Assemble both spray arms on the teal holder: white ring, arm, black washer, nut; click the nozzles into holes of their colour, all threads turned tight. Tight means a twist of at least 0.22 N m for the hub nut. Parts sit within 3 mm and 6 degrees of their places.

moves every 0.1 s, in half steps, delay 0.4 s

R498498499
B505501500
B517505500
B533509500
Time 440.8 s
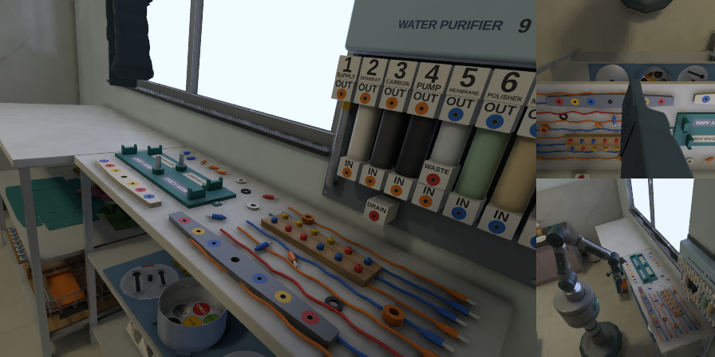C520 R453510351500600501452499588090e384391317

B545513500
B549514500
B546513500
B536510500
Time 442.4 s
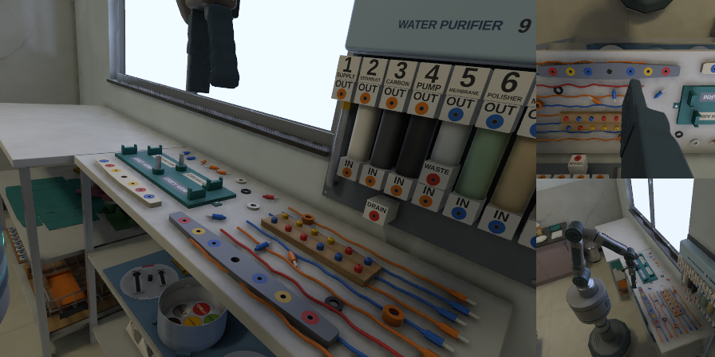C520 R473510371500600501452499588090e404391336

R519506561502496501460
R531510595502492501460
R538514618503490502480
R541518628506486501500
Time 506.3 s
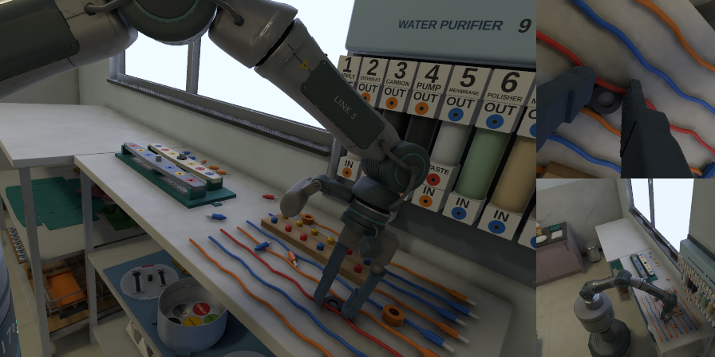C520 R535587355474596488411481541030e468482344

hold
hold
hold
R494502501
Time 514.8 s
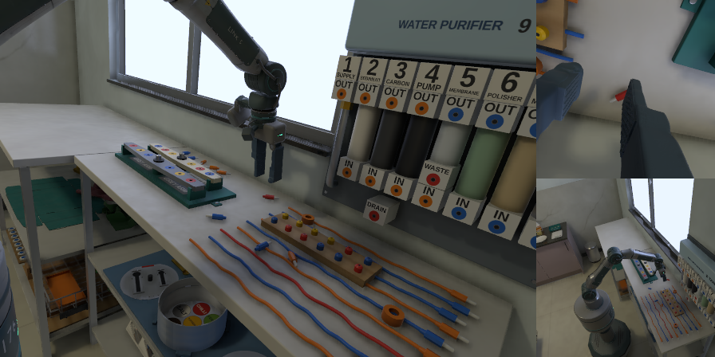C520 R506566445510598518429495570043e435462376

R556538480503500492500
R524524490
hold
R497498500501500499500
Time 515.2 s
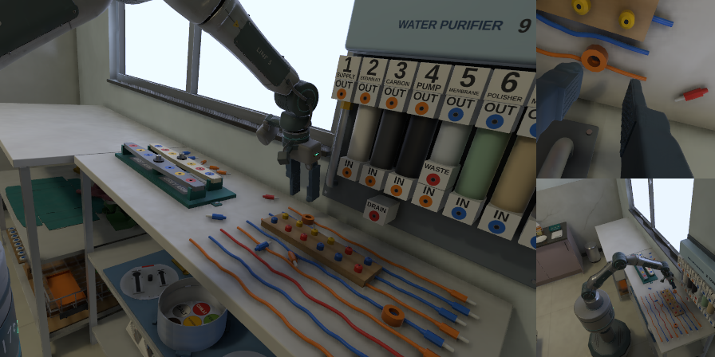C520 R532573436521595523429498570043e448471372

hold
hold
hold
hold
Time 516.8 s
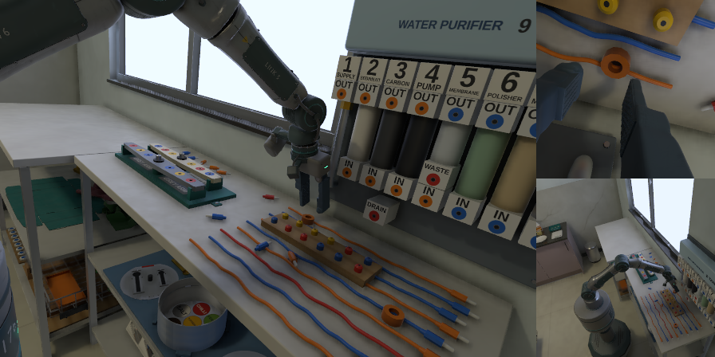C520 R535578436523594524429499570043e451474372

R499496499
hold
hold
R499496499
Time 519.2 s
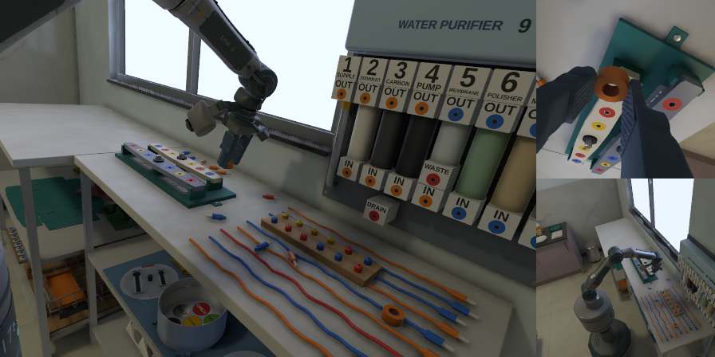C520 R473565457472594517449500414030e433465381

R386502534500418500500
R387504534500428500500
R408506527502446501500
R434508517502466501500
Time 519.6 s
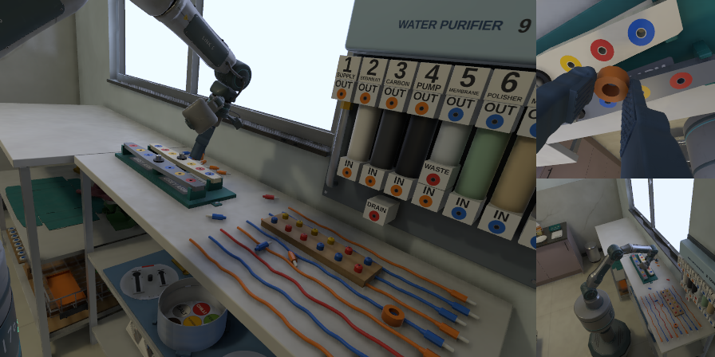C520 R448564464468594494521501402030e421469394

R468504508502484501500
hold
hold
hold
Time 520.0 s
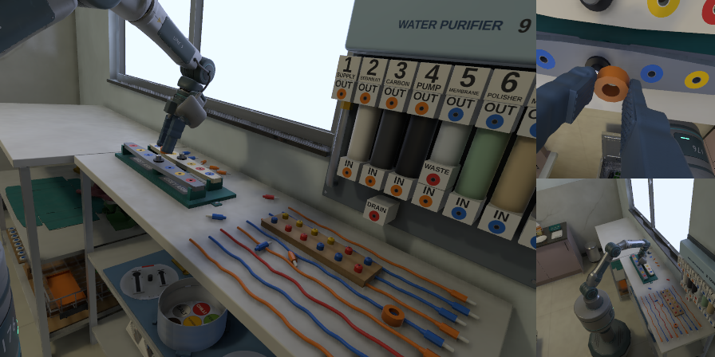C520 R427566471475595480564500423030e411471401

hold
hold
hold
hold
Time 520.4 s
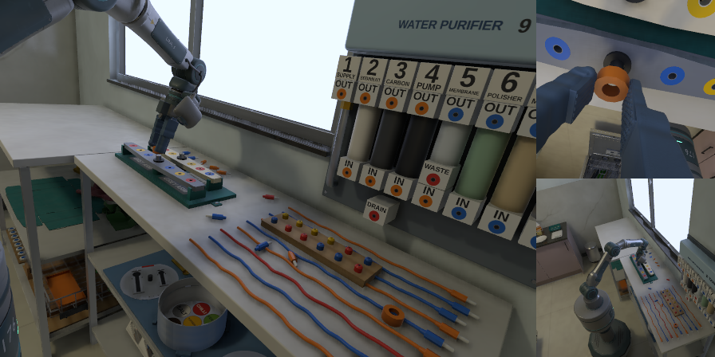C520 R424567472475595479567501426030e410472402

hold
R500504497
R501512499
R501516499
R500516497
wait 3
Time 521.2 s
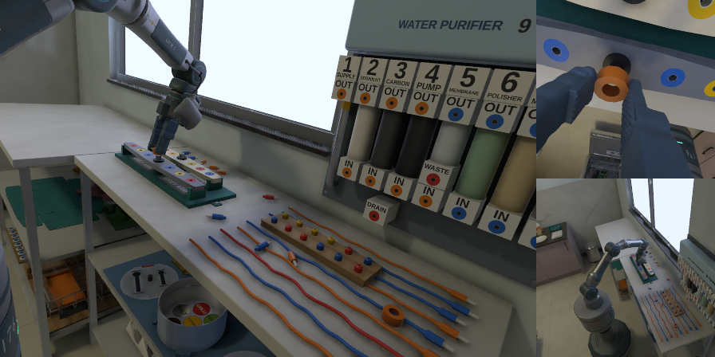C520 R425568472475595479567501425030e410472402

R500498494500500500512
R501498496501500499500
R503498494508500491500
R504498496516500482500
R503498497520498478500
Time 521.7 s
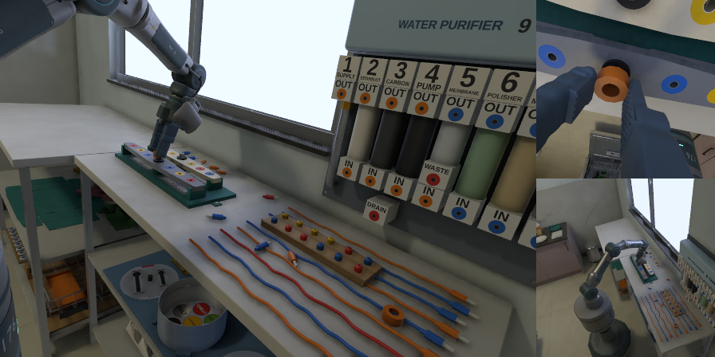C520 R425570472475595479567501425030e411473403

R501500501523498477500
R503500506521500476500
R502498504520500478500
R499498501512500487500
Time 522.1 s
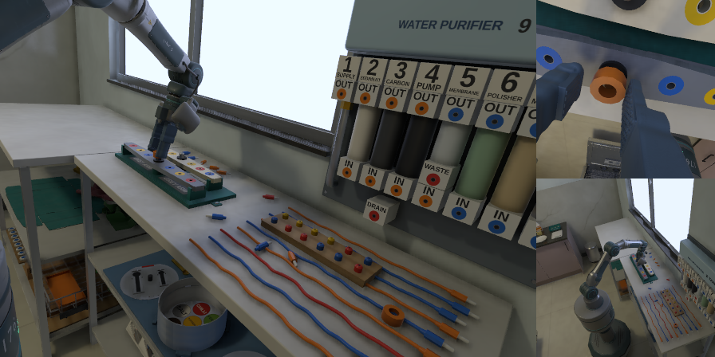C520 R425571472481597484566501425042e409469400

hold
R501498499
R500496500500500500478
R500496497
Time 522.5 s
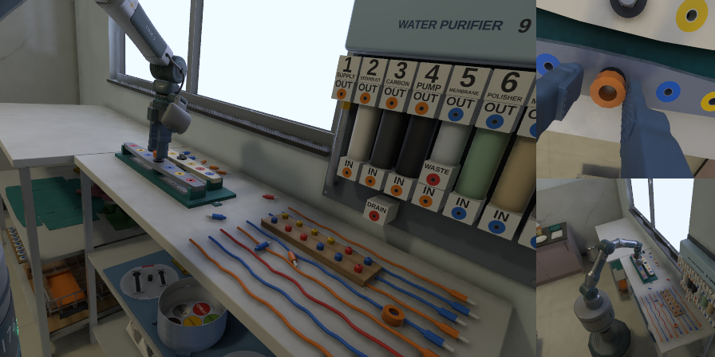C520 R426571473498600500567501426042e403460393

hold
hold
hold
hold
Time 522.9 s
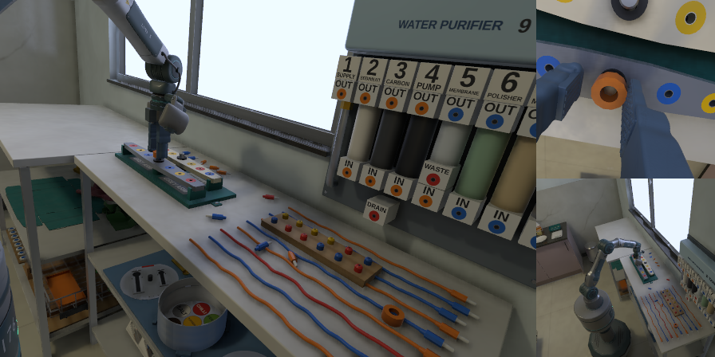C520 R426571473499600500567501426042e403460393

hold
hold
R497498494500528500500
R494498492500560500500
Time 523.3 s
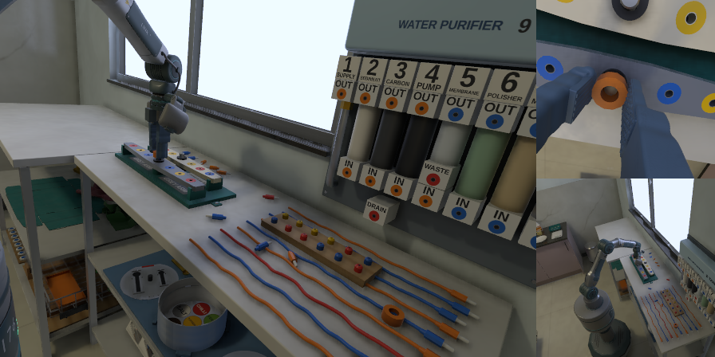C520 R426571473499600500567501426030e403460393

R491498493502586501500
R488498493502598501500
R487498495502606501500
R486498497502608500500
R488498500500608500500
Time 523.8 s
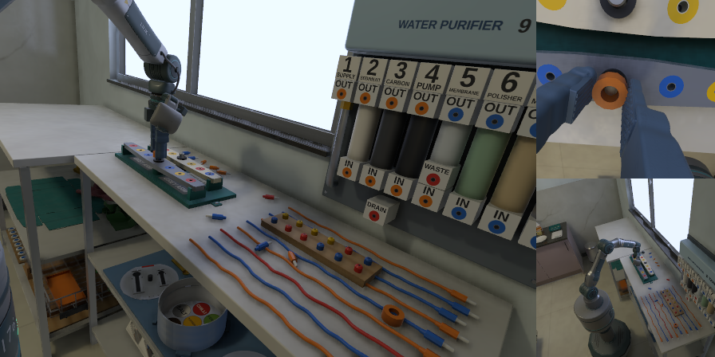C520 R425571472499600500544500410030e402459393

R488498502502606500500
R490498507502606499500
R491498508500608500500
R494498508501608499500
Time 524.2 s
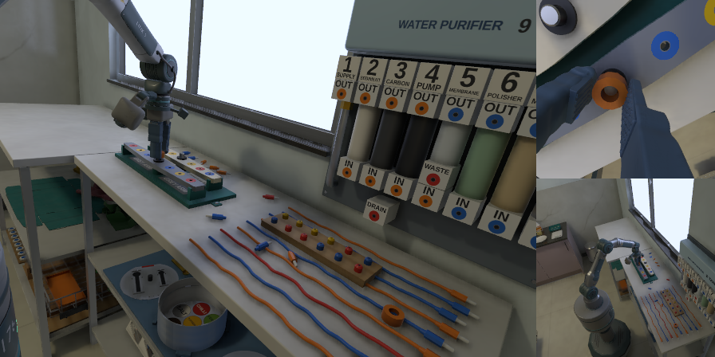C520 R423571472499600500479500402030e401459393

R498498511501608498500
R500498511500608500500
R504498511500608498500
R506498510500606498500
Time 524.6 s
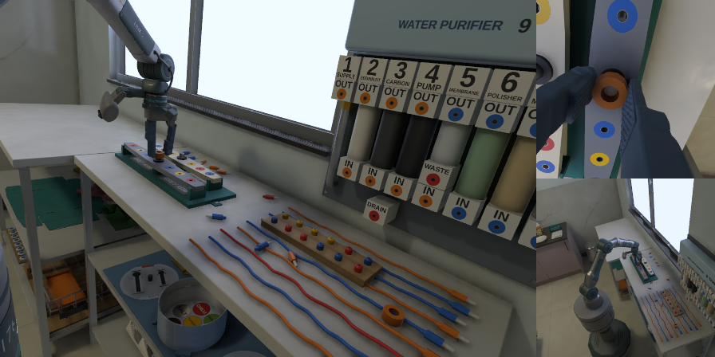C520 R420571474499600500412499453030e400460394

R508498511500606500500
R512498508499606498500
R513498506499608498500
R515498505500608500500
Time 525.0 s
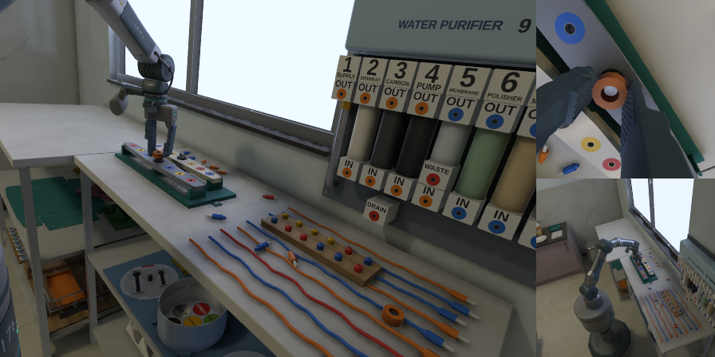C520 R420572477499600500404499528030e400462396

R516498502498606499500
R516498498498606499500
R517498496498606500500
R516498493498606500500
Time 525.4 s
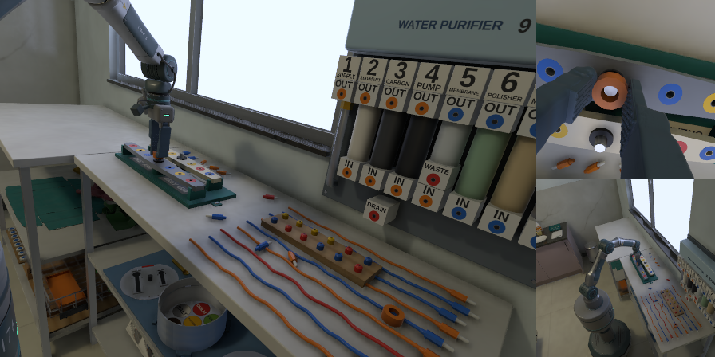C520 R421572479498600501442499582030e401463397

R517498489498606500500
R515498488498608501500
R512498486498608501500
R509498483499606501500
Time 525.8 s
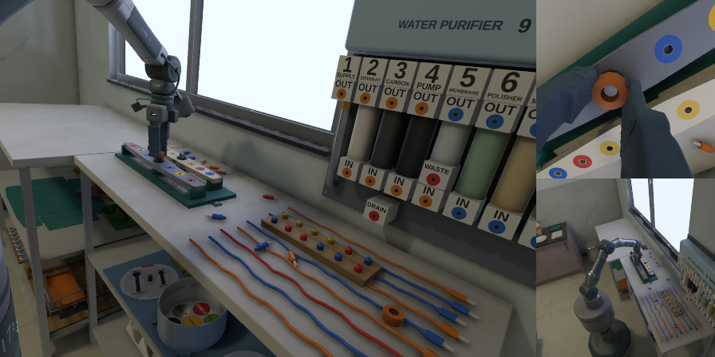C520 R424572480499600501525499597030e402463397

R507498483499604502500
R505498485499590502500
R504498486499570502500
R501498490500538502500
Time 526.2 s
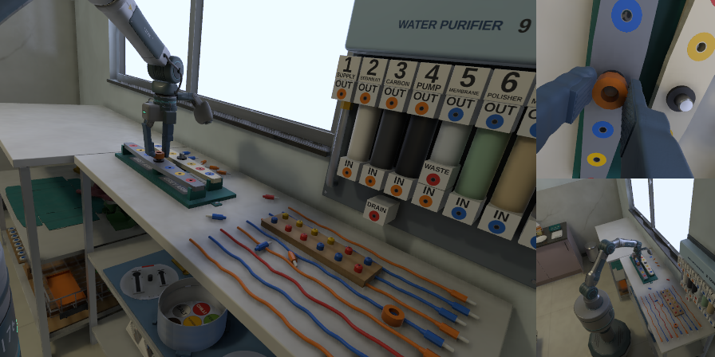C520 R426572478500600501586500551030e403463396

R502498494500514502500
hold
hold
R502498496500500502515
